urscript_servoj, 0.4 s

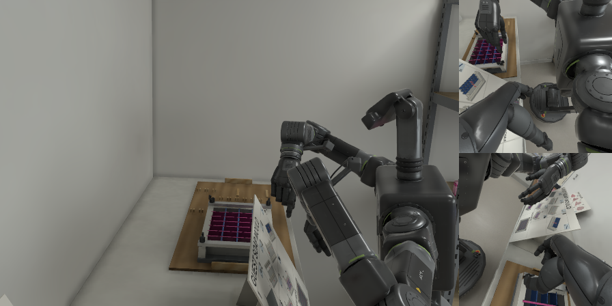R joints 113 34 -78 117 114 -64 -3, 335 12 184, -1 1 -100, 0 100 1, 32, tips 15 14 125, 15 79 126, 6 44 74, -10 40 66, -21 39 59. L joints 77 84 -31 131 147 -102 10, 178 263 201, -58 5 -81, -35 89 30, 96, tips 15 12 123, 21 -106 124, 4 -106 125, -13 -107 122, -28 -104 102. Torso joints 211. Base. Camera 201 1240 659, 24 -94 -25, -97 -26 4
servoj([1.9771, 0.5864, -1.3632, 2.0379, 1.9970, -1.1254, -0.0595]) # right
rq_move(170) # right
set_thumb([0.015, 0.014, 0.125]) # right
set_index([0.015, 0.079, 0.126]) # right
set_middle([0.006, 0.044, 0.074]) # right
set_ring([-0.010, 0.040, 0.066]) # right
set_little([-0.021, 0.039, 0.059]) # right
servoj([1.3359, 1.4589, -0.5362, 2.2823, 2.5621, -1.7746, 0.1821]) # left
rq_move(0) # left
set_thumb([0.015, 0.012, 0.123]) # left
set_index([0.021, -0.106, 0.124]) # left
set_middle([0.004, -0.106, 0.125]) # left
set_ring([-0.013, -0.107, 0.122]) # left
set_little([-0.028, -0.104, 0.102]) # left
set_torso([0.211])
set_base([0.000, 0.000, 0.0000])

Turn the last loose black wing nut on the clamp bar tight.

halt
